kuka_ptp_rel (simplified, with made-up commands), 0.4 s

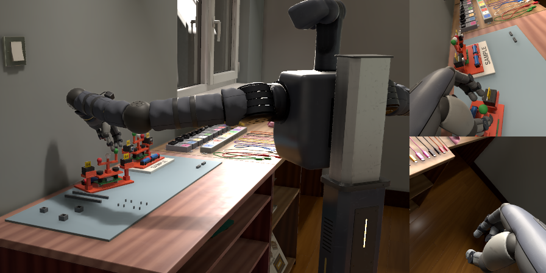R joints 64 66 -45 93 46 -91 49, 572 -499 211, -4 -8 -100, 81 -59 1, 13, tips 15 27 124, 15 66 126, 7 44 74, -10 40 66, -22 39 60. L joints 65 68 -52 50 115 -88 -47, 520 532 150, -19 -30 -93, -83 55 0, 34, tips 15 -22 125, 24 -71 126, 6 -71 125, -10 -41 58, -22 -40 53. Torso joints 611. Base. Camera -1165 890 551, 90 -38 -21, -38 -92 2

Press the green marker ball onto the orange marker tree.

R: GRIP(12.0)
L: PTP_REL {A1 0.64, A2 -0.57, A3 2.91, A4 -3.53, A5 0.96, A6 -5.15, A7 -18.66}
L: GRIP(55.4)
L: SET_thumb({thumb_x 0.0, thumb_y 2.3, thumb_z 0.1})
L: SET_index({index_x 0.0, index_y -3.2, index_z 0.1})
L: SET_middle({middle_x 0.0, middle_y -3.0, middle_z 0.0})
L: SET_ring({ring_x 0.1, ring_y -0.2, ring_z 3.2})
L: SET_little({little_x 0.0, little_y 0.2, little_z 3.3})
